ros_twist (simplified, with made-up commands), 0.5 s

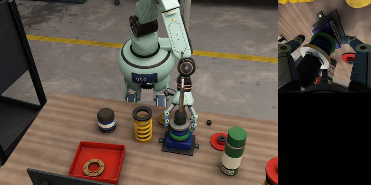R 466 188 110, 43 -7 -90, -32 92 -22, 109, tips 0 -66 146, 52 29 146, -54 32 147. Base. Camera 1410 129 1097, -75 -9 -65, -8 100 -4

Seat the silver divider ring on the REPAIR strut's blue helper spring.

twist: {linear: {x: -0.013, y: 0.006, z: -0.005}, angular: {x: 0.08, y: 0.00, z: 0.00}}
gripper: {position: 0.105}
thumb: {thumb_x: 0.000, thumb_y: 0.004, thumb_z: 0.000}
index: {index_x: 0.000, index_y: 0.000, index_z: 0.000}
middle: {middle_x: 0.000, middle_y: 0.000, middle_z: 0.000}
cmd_vel: {linear: {x: 0.000, y: 0.000}, angular: {z: 0.000}}
